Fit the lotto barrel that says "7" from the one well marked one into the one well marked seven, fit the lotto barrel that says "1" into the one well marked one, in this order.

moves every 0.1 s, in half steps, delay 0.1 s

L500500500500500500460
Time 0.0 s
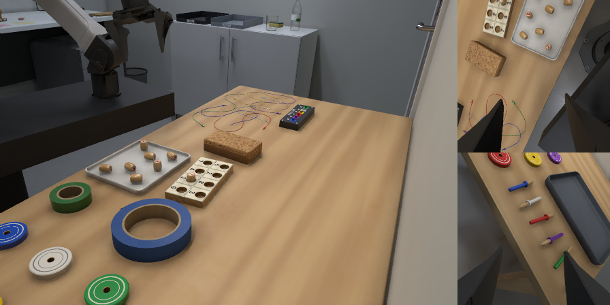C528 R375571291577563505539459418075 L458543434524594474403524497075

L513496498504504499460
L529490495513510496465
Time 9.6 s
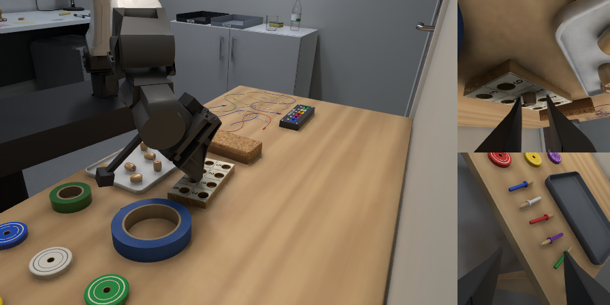C528 R375571291577563505539459418075 L488583385549576543438496579031

hold
L499520494495498503500
L495504483489498506500
L494500478487498506500
L494500478
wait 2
L493494482
L493488482489500506500
L492486480486500508500
L490488478
L485510485490498510500
L481530492495498513500
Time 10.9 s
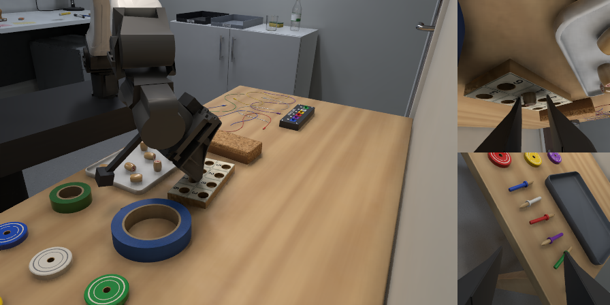C528 R375571291577563505539459418075 L488584385549576543438495578031

L480536496497498514500
L482538497499498514500
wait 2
L488508488492500509500
L494482480487500506500
L494474477483500505500
L493470472481500504500
hold
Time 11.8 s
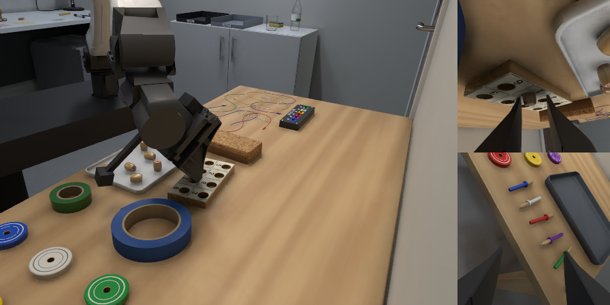C528 R375571291577563505539459418075 L488583385548577542438496578031

hold
hold
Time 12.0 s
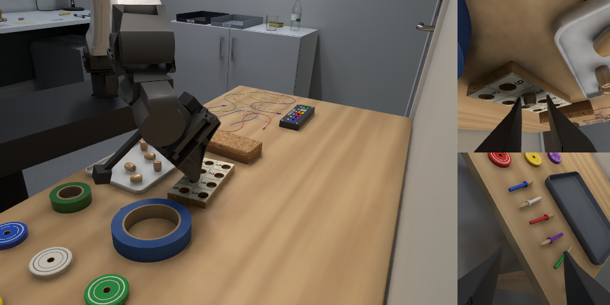C528 R375571291577563505539459418075 L487583384547578541438496578031

hold
L508496489494502497500
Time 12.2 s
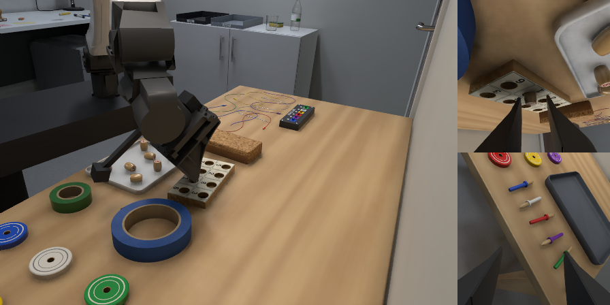C528 R375571291577563505539459418075 L487583384546579540438497578031

L515512495502502492500
L517514497
L516516499503502493500
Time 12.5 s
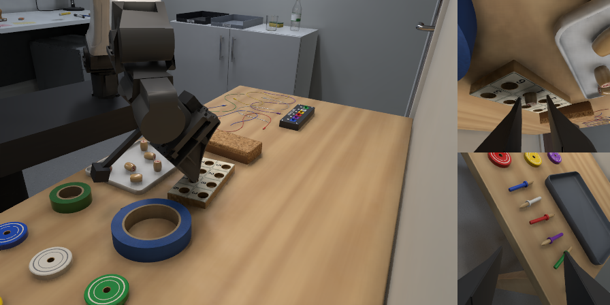C528 R375571291577563505539459418075 L487583383547579540438497578031

hold
hold
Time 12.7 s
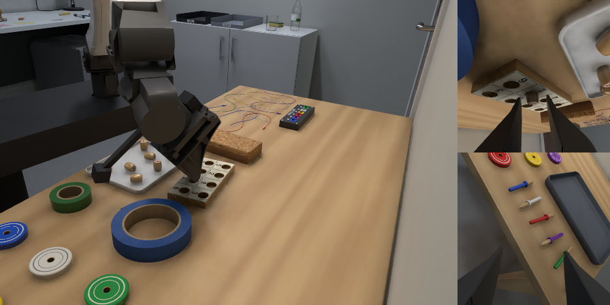C528 R375571291577563505539459418075 L488583383548578540438498578031

L510516500
hold
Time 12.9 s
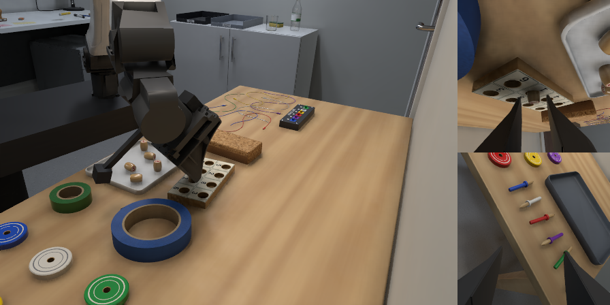C528 R375571291577563505539459418075 L488583383548578540438498578031

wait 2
L506518499503502496494
hold
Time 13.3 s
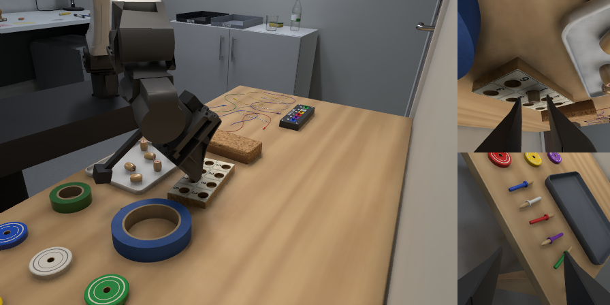C528 R375571291577563505539459418075 L488583383548578540438498578030

hold
L506520501504500499500
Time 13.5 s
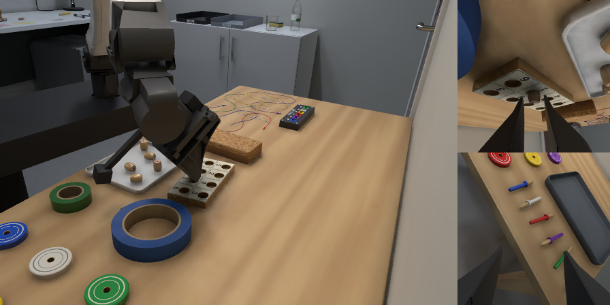C528 R375571291577563505539459418075 L488583383549578540438499578025

L506518503504500499495
L502510502502500500500
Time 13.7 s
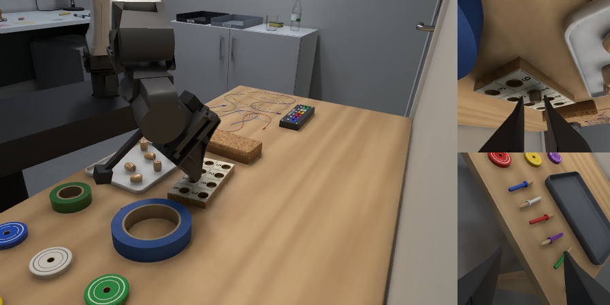C528 R375571291577563505539459418075 L488583383549578540438499578020

L500498502500500500500
L500496502500500500492
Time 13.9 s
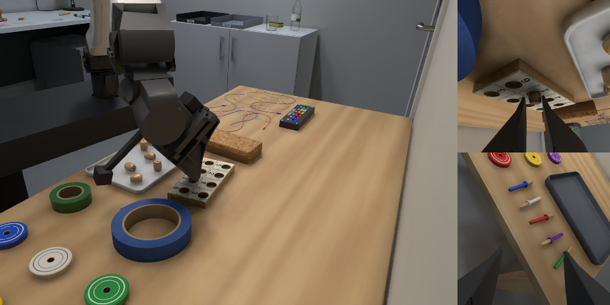C528 R375571291577563505539459418075 L488583383549578540438498578020

hold
L500496500500500500495
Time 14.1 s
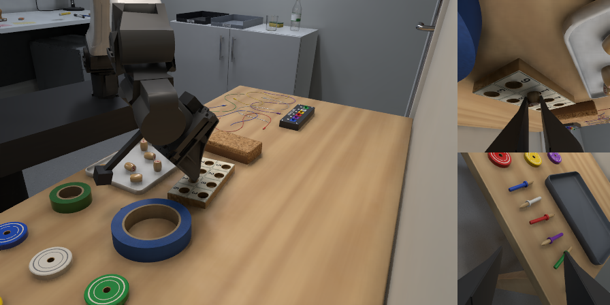C528 R375571291577563505539459418075 L488583383549578540438498578014

hold
L500494500498500500500
L503478494494500499500
L506460489489500496500
L507448487487500493500
L509440485483498493500
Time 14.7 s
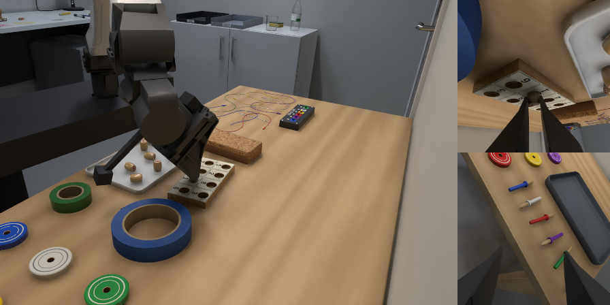C528 R375571291577563505539459418075 L488583383549578540438499578014

L514436492481496490500
L519442506481490490500
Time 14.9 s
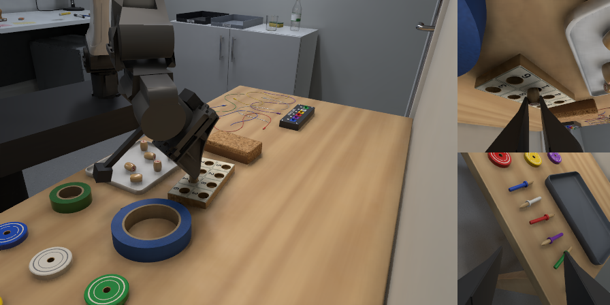C528 R375571291577563505539459418075 L489580382550578538438502578014

L525456529483482493500
L532470555486474497500
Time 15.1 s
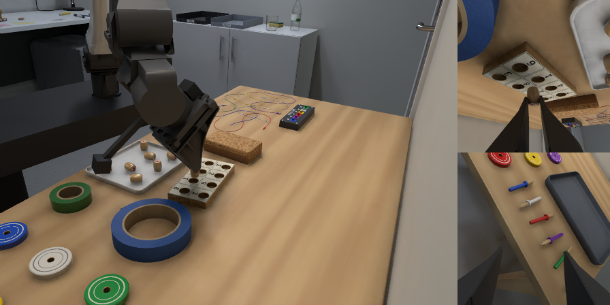C528 R375571291577563505539459418075 L490576382551578536437505578014

L537478572488470498500
L536488576490468500500
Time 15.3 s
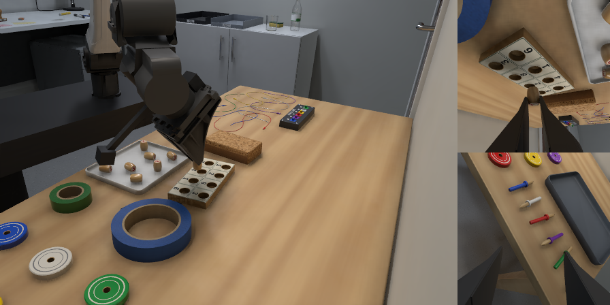C528 R375571291577563505539459418075 L492575387549578538433506574014

L524510568495472503500
L510534555501478506500
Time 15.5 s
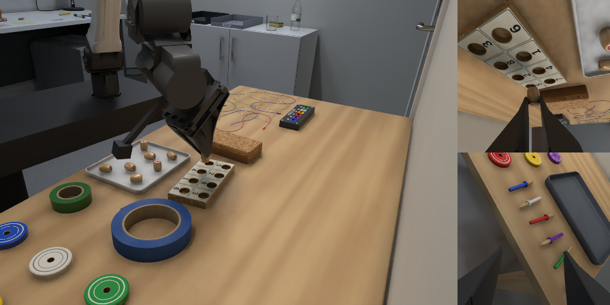C528 R375571291577563505539459418075 L495575394546578542428505569014

L499542536503486507500
L494542521503490507500
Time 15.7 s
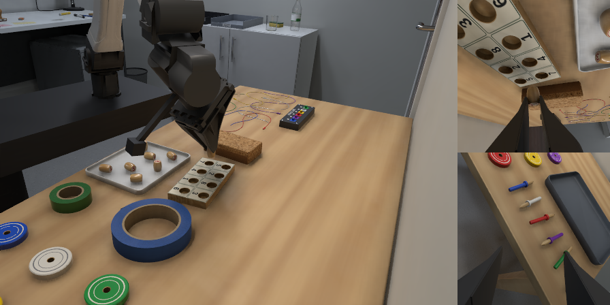C528 R375571291577563505539459418075 L496577398543578545425503566014

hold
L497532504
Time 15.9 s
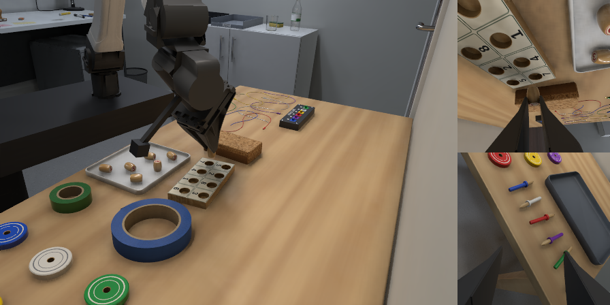C528 R375571291577563505539459418075 L495578399541578546424502565014

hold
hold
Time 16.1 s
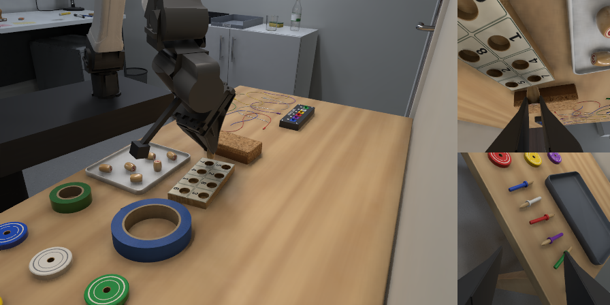C528 R375571291577563505539459418075 L495579400541578547424501565014

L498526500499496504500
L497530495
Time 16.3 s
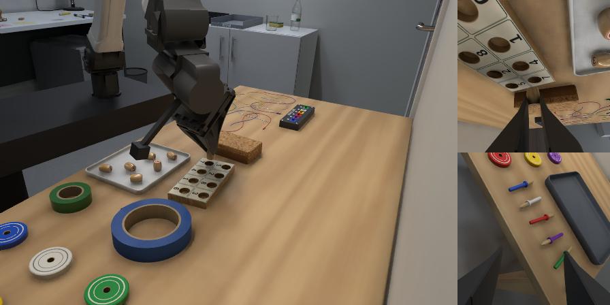C528 R375571291577563505539459418075 L495579399541578547424501565014

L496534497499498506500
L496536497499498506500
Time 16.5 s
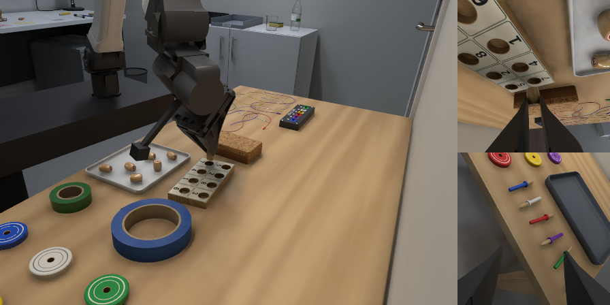C528 R375571291577563505539459418075 L495580400540578547424500565014

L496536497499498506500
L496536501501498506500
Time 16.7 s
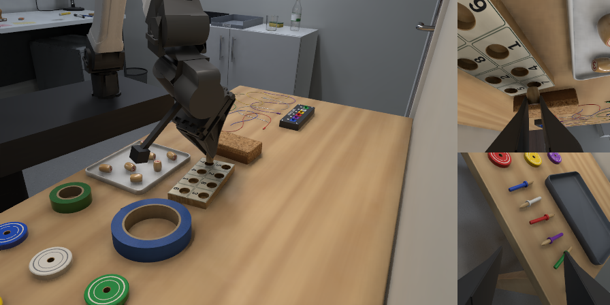C528 R375571291577563505539459418075 L495580399540579547424500565014

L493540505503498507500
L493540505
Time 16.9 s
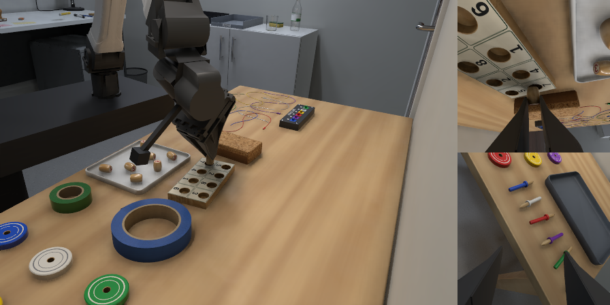C528 R375571291577563505539459418075 L495582399540579547424500565014

L495540505503498505500
L495542505
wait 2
L502506492494498499500
L507474483487498493500
L508462491491500492500
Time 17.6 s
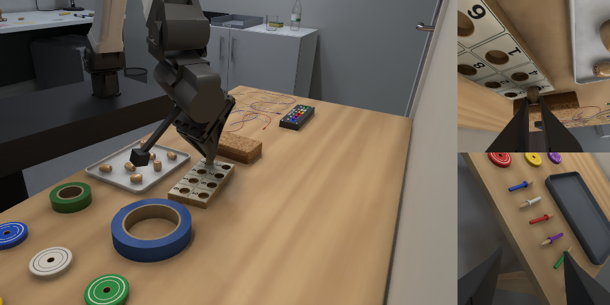C528 R375571291577563505539459418075 L495582399540579547424500565014

L508456502496500491500
L507458503498500491500
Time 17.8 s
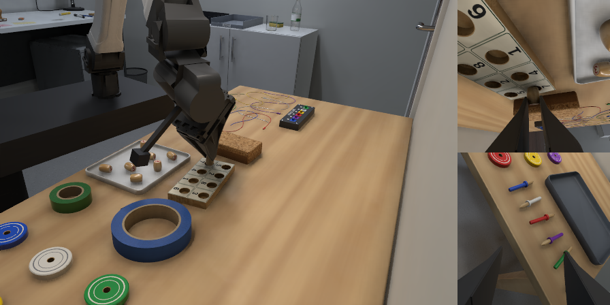C528 R375571291577563505539459418075 L495581399540579547424500565014

hold
L505472507
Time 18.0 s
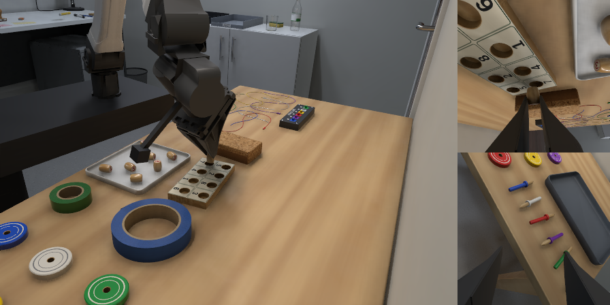C528 R375571291577563505539459418075 L495579399541579546424502565014

hold
L502480509501500496500
L496496511506500501500
L491514517509500506500
L488520518511500506500
L490522519511500508500
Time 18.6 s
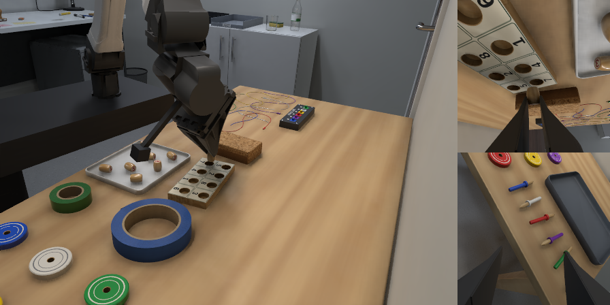C528 R375571291577563505539459418075 L495579399541579546424501565014

L488526520513500509500
L488532520
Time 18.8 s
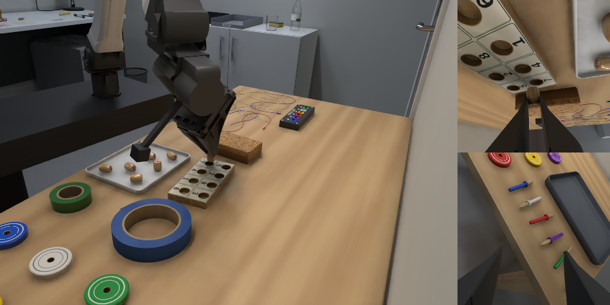C528 R375571291577563505539459418075 L495580399541578547424501565014

L493534513509500506500
L499534506506500503500
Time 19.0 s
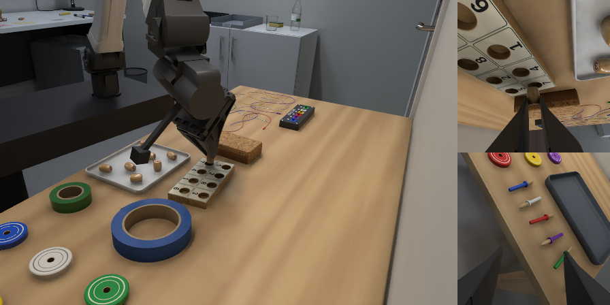C528 R375571291577563505539459418075 L495581400540578548424499565014

L500534502
L502532502
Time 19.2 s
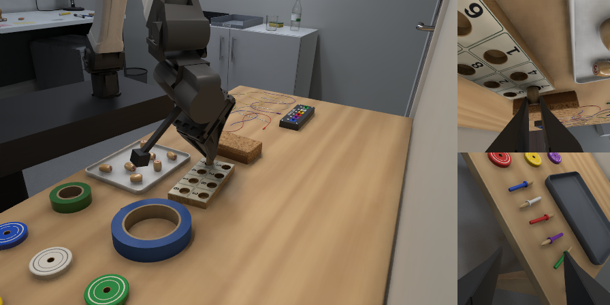C528 R375571291577563505539459418075 L495582400540578548424498565014

hold
L502524502
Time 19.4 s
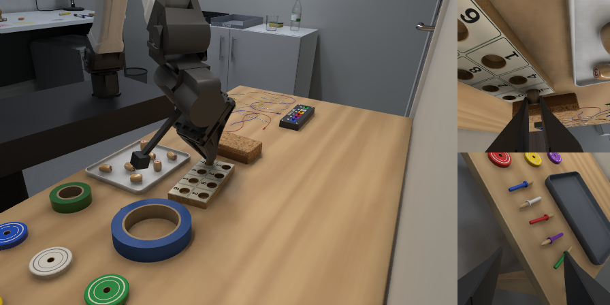C528 R375571291577563505539459418075 L495583400539578548424498565014

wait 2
L502508500500500500500
L502498500498500500516
L502496498
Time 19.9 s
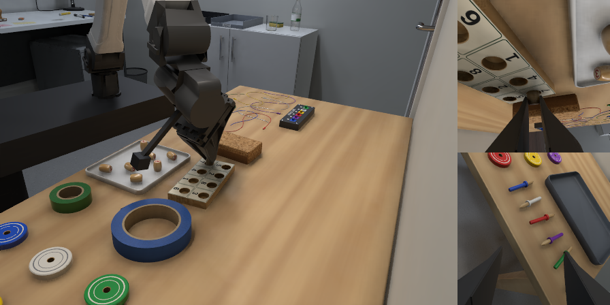C528 R375571291577563505539459418075 L495583400540578548424498565014

hold
hold
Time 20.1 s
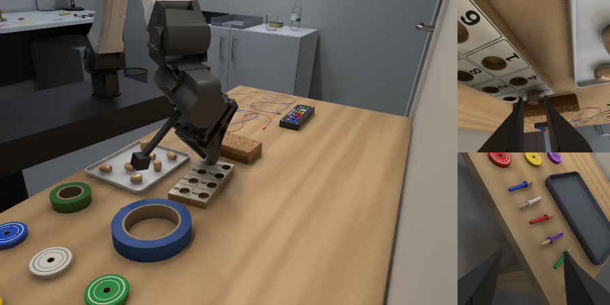C528 R375571291577563505539459418075 L495583400539578548424498565030

L503494496
L506476491493500495500
L511458486487500491500
L514444482484500489500
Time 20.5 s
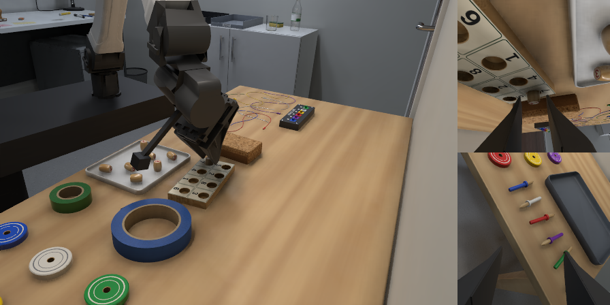C528 R375571291577563505539459418075 L495583400540578548424498565030

L516432479482500486500
L508432477483506484500
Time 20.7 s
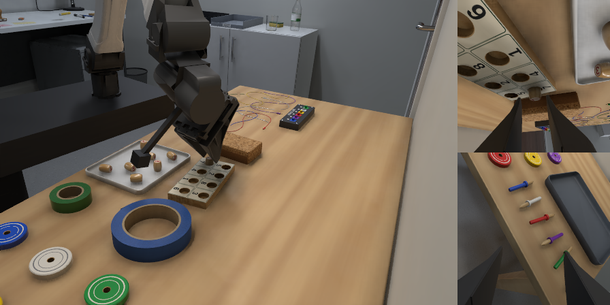C528 R375571291577563505539459418075 L496580399541579546424502565030

L499442475487512483500
L482454468491524484500
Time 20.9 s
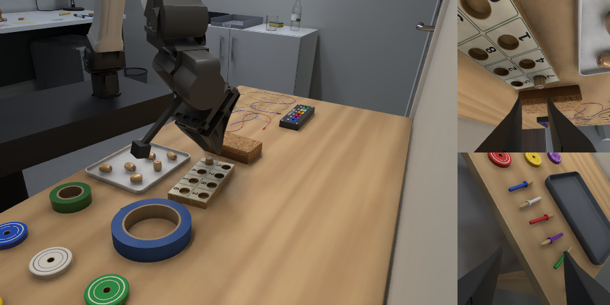C528 R375571291577563505539459418075 L496576397544579543424507565030

L461466458495534483500
L447476447499544482500
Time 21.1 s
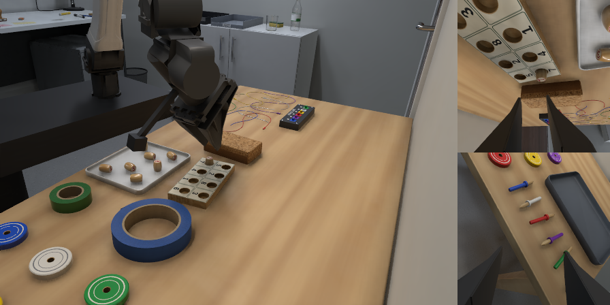C528 R375571291577563505539459418075 L494574396548578540428509569030

L438478439500550480500
L437478437498552477500
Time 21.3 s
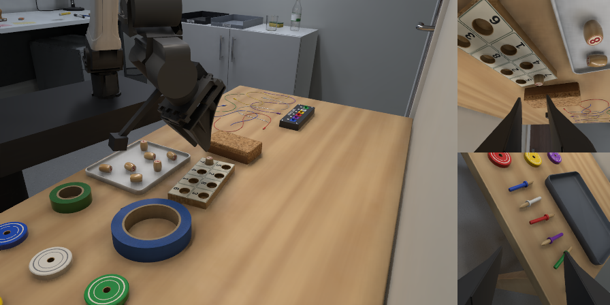C528 R375571291577563505539459418075 L488574392554577535437510577030

L438474441496552477500
L437472445496550477500
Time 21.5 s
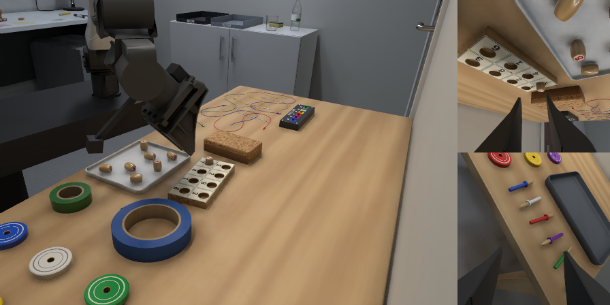C528 R375571291577563505539459418075 L482574388560575528447511584030

L439472448494550477500
L440472452494546477500
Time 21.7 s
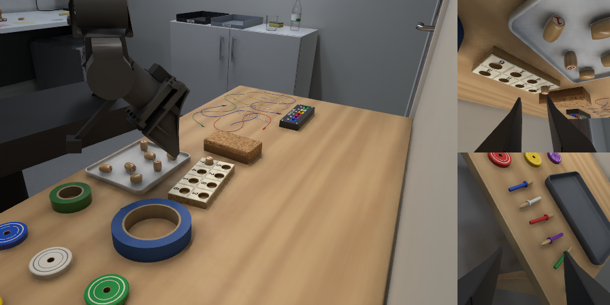C528 R375571291577563505539459418075 L476573385566572520458513590030

L443474459494544477500
L449476466494538478500
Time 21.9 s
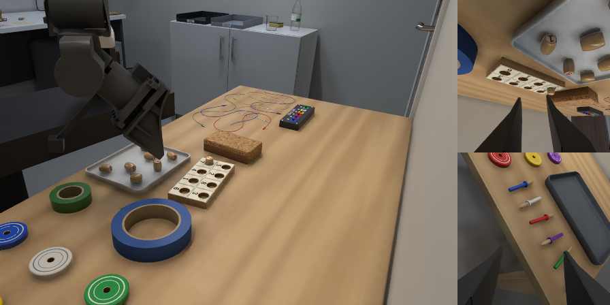C528 R375571291577563505539459418075 L471573382570570513469514594030

L455482471496534481500
L465504483503528484500
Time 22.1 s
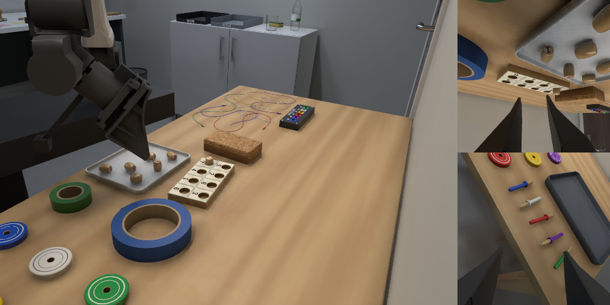C528 R375571291577563505539459418075 L466572381574567506478515596030

L472526495510522488500
L483534503514516490500
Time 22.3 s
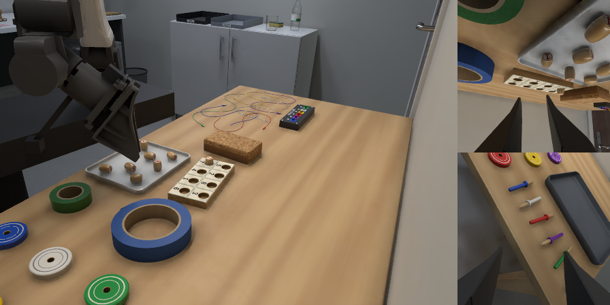C528 R375571291577563505539459418075 L464573380575566503484514598030

L493536507513510494500
L498534508
